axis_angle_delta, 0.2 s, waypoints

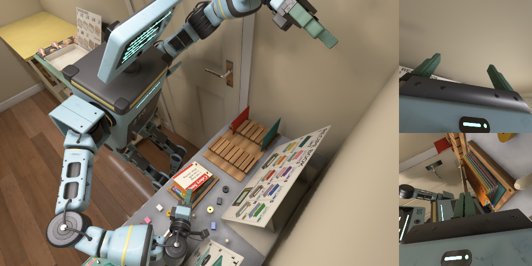R 461 -248 81, -30 93 -24, -8 -27 -96, 1. L 734 3 587, 77 -54 -34, -32 -78 54, 110. Base. Camera 711 -472 811, -36 53 -77, 89 44 -12

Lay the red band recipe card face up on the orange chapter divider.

right position: 0.0 0.0 0.0; rotation: -0.99 0.13 0.04 0.2; gripper: 0.0
left position: 0.0 0.0 0.0
base: 0.0 0.0 0.0
